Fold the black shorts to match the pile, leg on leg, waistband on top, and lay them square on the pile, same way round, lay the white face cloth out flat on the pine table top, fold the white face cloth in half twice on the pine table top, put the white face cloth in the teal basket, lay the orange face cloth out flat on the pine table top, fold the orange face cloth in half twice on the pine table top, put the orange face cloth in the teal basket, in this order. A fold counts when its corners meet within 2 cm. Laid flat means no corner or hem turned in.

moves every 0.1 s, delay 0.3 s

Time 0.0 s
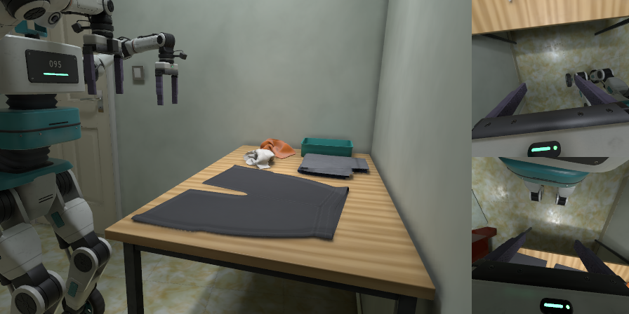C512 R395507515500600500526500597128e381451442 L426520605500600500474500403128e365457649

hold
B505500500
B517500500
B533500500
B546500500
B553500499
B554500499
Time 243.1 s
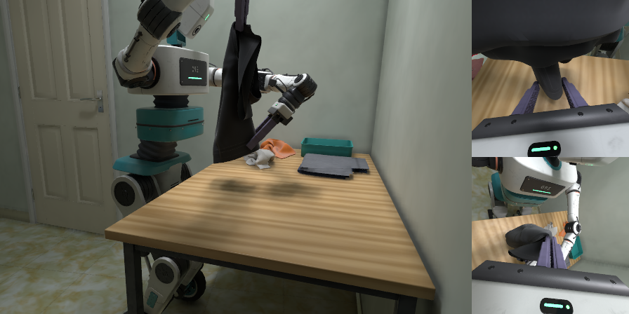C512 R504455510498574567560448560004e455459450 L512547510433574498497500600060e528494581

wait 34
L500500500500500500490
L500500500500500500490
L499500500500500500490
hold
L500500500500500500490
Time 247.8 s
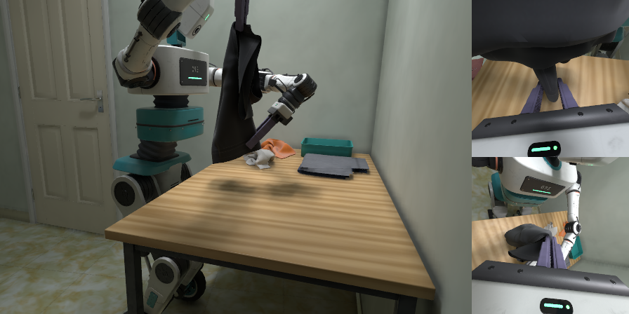C512 R504455510498574567560448560004e455459450 L512547510433574498497500600037e528494581

hold
hold
hold
L500500500500500500492
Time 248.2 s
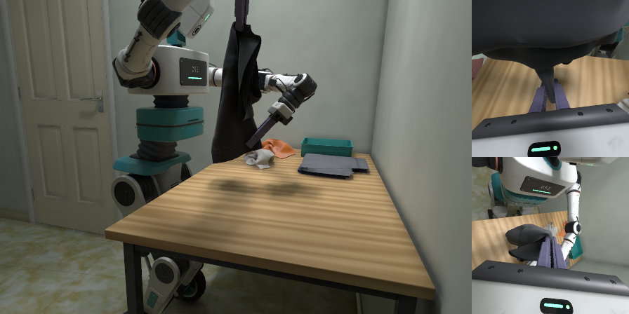C512 R504455510498574567560448560004e455459450 L512547511433574498497500600017e528494581

L500500500500500500492
L500500500500500500495
L500500500500500500495
hold
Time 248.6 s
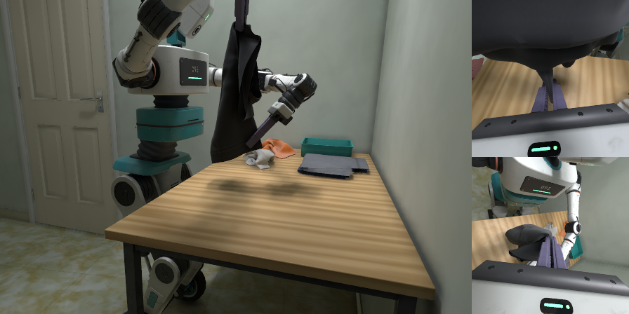C512 R504455510498574567560448560004e455459450 L512547511433574498497500600011e529494581

hold
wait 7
R499500500500502500500 L503498500500500498500
R498501500500504501500 L507496500500501497500
R497501499500507503500 L512494501500501495500
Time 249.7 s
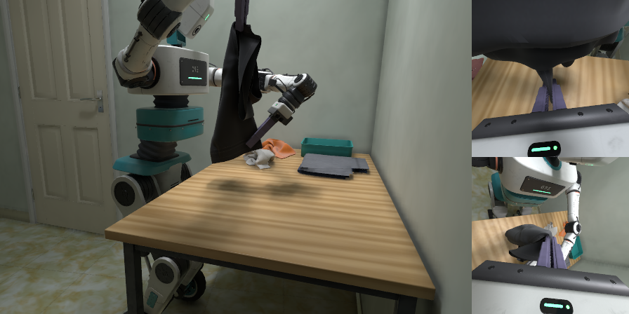C512 R504455510498574567560448560004e455459450 L512547511433574498497500600009e528494581

R496502498500509505500 L515492502500501493500
R495504498499512506500 L519489502500501492500
R495505498499514506500 L522488502500501491500
R495505497499515506500 L522487502500501490500
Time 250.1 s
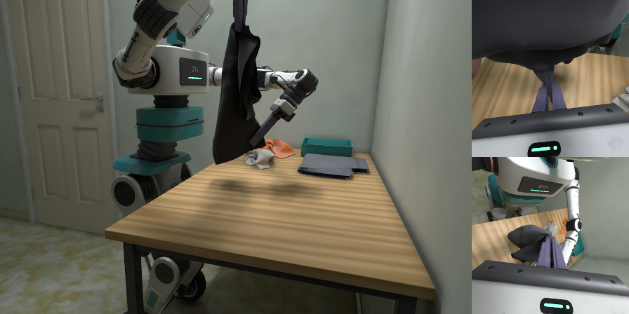C512 R503456510501575567567450555004e453459449 L516545511437578499498500600009e528492581

R495505497499515506500 L522486502500501490500
R495506499499514506500 L522486502500501490500
R496506499499514506500 L521487502500502490500e497482497
R496507498499515506500 L521486502500502490500
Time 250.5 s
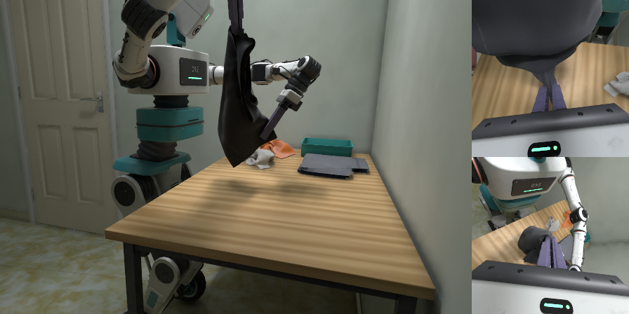C512 R501458509508576564581457540004e448460446 L525540512449586499500500600009e528486580

R496507498499515506500 L521485502500501490500
R497507498499514507500 L520485502500501489500
R498507499500514507500e488497497 L520486502500501490500
R498508500499515506500 L520485502500501490500
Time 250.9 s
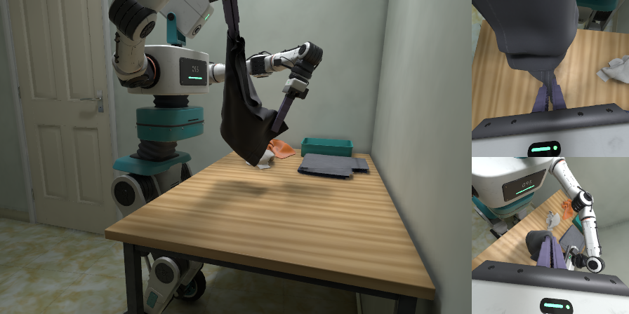C512 R499461508515578560591466521004e442461443 L534534512462593500502501600009e527478579

R498508499499515506500 L519485502500501490500
R499508500500514506500 L518485502500501490500
R500508500500515505500 L519484502499501490500
R500509500500515505500 L519484502499502490500
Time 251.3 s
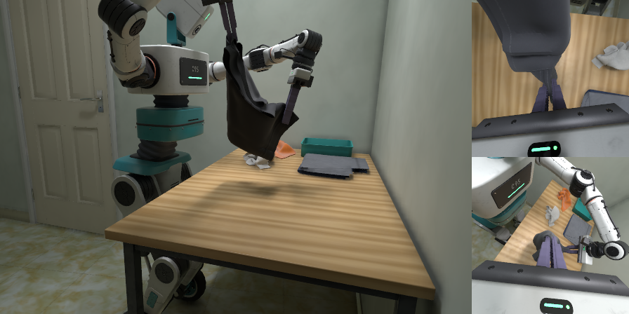C512 R498465508520581555597475501004e437460441 L543527513477597501504500600009e526472579

R500510500500515505500 L520484501499502489500
R500510500500515505500 L520485500499502489500
R500510500501515505500 L520485501499502490500
R500510500501515505500 L520484501499501490500e496487502
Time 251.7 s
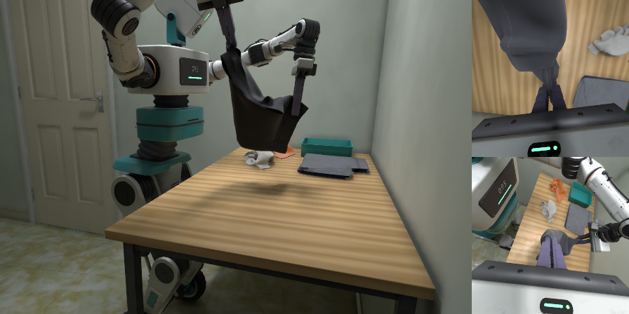C512 R498469508525583550596483479004e433460441 L551521514492600500506501600009e525467581

R500511500501515505500 L520484501499501490500
R500512500500515505500 L520484500499502490500
R500512500500515504500e493496500 L520484500499502489500
R501512501500515504500 L519483501499501489500
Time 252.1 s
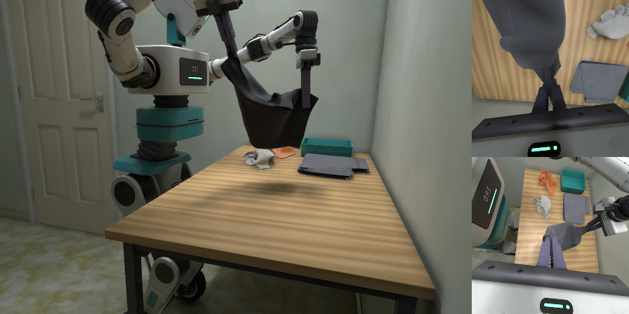C512 R498474508530584544590491457004e430460440 L560514514508600498508501600009e524462582

R500513501501515505500 L517482502499501490500
R501514501501515505500 L516481502499502490500
R501515500500515505500 L515481502499502490500
R500515500500515505500 L513480502499502489500
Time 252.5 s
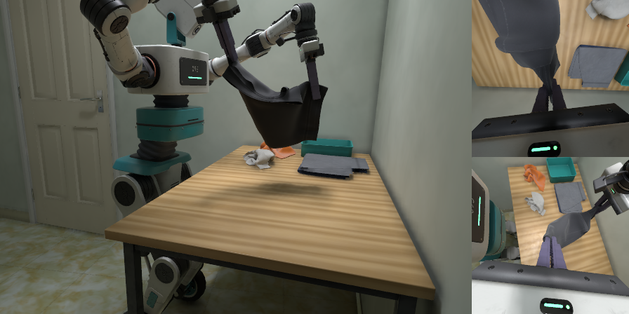C512 R499479508534587537578497437004e428459440 L569507514524597496511501599009e523458584

R500515501501515505500 L511480503499502490500
R501516501501515505500 L509478504499501490500
R502518501500515504500 L508477504499501490500e496485513
R502519502501513502500 L505476505498502489500
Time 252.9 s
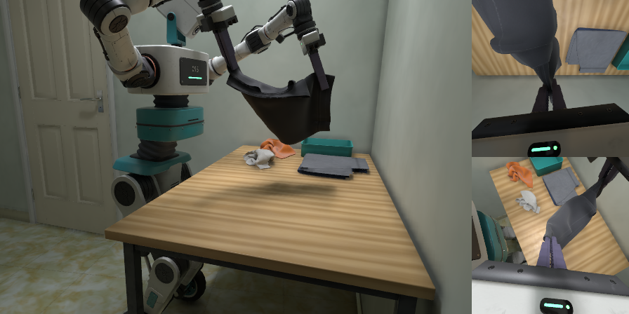C512 R499486508535589530561503421004e428458440 L575499515539592494514500599009e523453587

R503520502502511500500e496502499 L502473506497502488500
R510525504503508496500e496507497 L500469507497502486500
R518529507504505493500e499512495 L498465507497502485500
R524532509504504492500e505513496 L497463507496501486500
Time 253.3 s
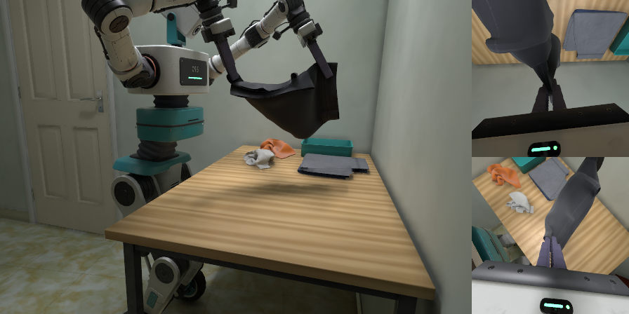C512 R500494509536590524543507410004e428458440 L578489517553584490517501599009e522447593

R529533510504504492500e511512498 L497462508496501486500
R532532512504504492500 L496462508497502486500
R534529512504504491500 L495462508497502486500
R536525512504504491500 L495463508496501486500
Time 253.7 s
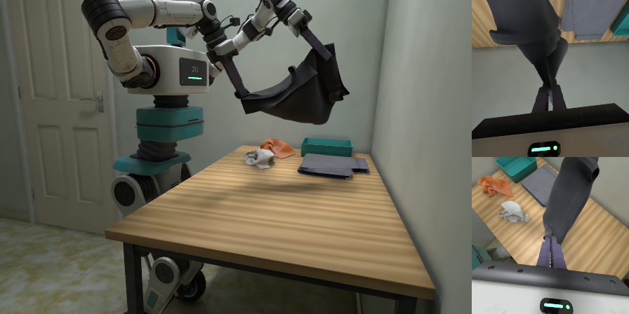C512 R509507512547585525536508407004e428462439 L577473520570570485519502598009e520439603

R537521512504504491500 L495465507496502486500e489486517
R538516511503503488500 L495468507496502487500
R537511510502501485500 L494470507495501488500
R538508509502500484500 L494472505495501489500
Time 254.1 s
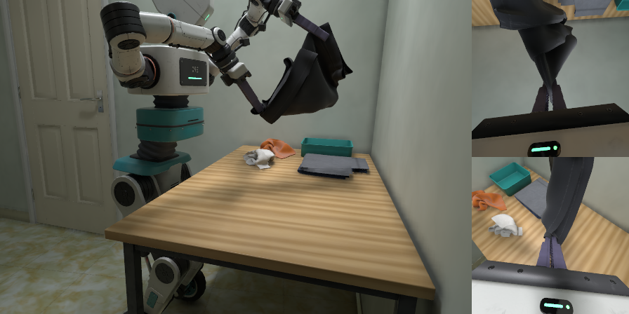C512 R524519517558577527531509406004e437467439 L575457523583552479523503597009e517433611

R538507509501500484500e521522505 L494474505495502489500
R536506508501500485500e520521507 L494478505495502490500
R531505507501501488500 L495482505496501492500
R524504504501501491500 L496486503497500494500
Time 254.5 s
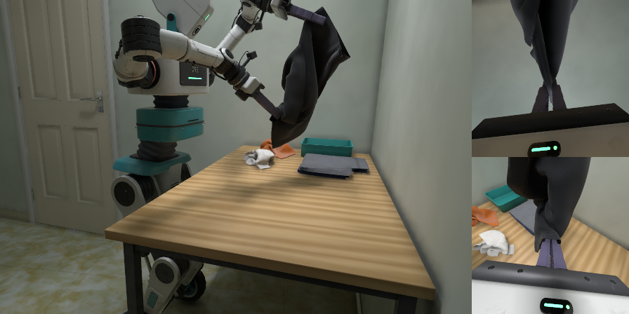C512 R541523521573562528532505405004e447474441 L573445526590534474526506596009e513429618

R517502503500500494500 L497490502498500496500
R509500501500500497500 L498496501
hold
hold
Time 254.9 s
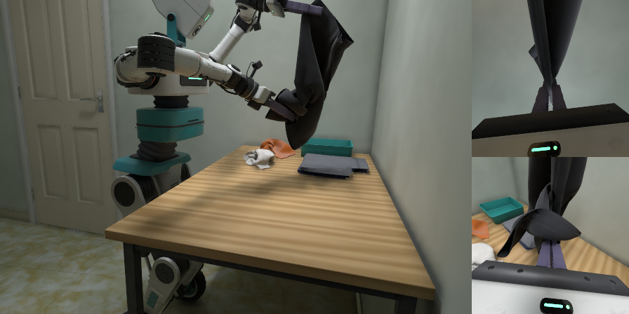C512 R553525524583548528532501405003e454482443 L571438527593522471528509596009e511427622

hold
R500501500
hold
hold
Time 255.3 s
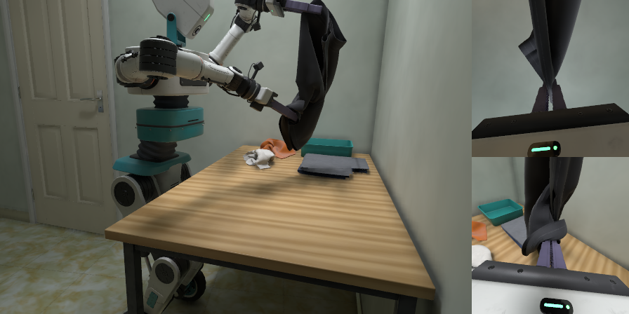C512 R554525524584547529532501405003e455484444 L571438528593521471528509596009e511427622

hold
hold
hold
hold
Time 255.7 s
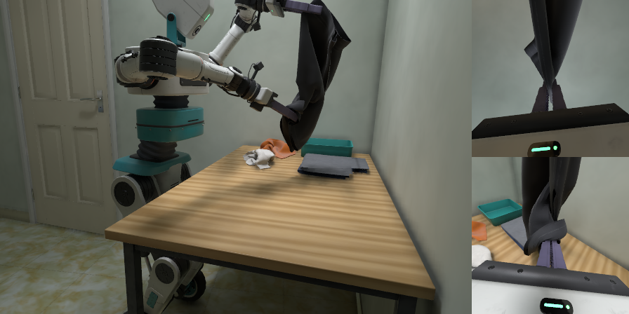C512 R554525524584547528532501405003e455484444 L571438528593521471528509596009e511427622

hold
hold
hold
hold
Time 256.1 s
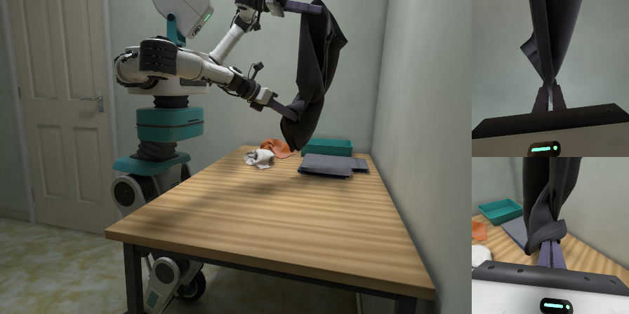C512 R554525524584547528532501405003e455484444 L571438528593521471528509596009e511427622

hold
hold
hold
hold
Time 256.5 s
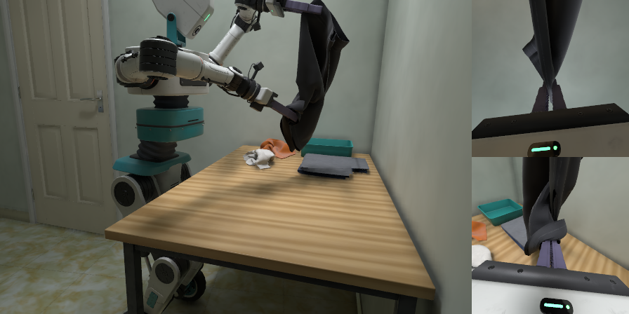C512 R554525524584547528532501405003e455484444 L571438528593521471528509596009e511427622

hold
hold
hold
hold
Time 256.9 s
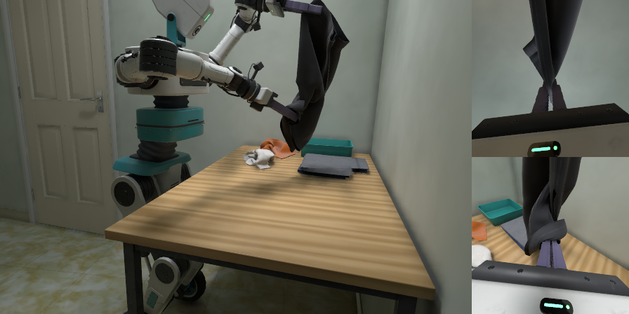C512 R554525524584547528532501405003e455484444 L571438528593521471528509596009e511427622

hold
hold
hold
hold
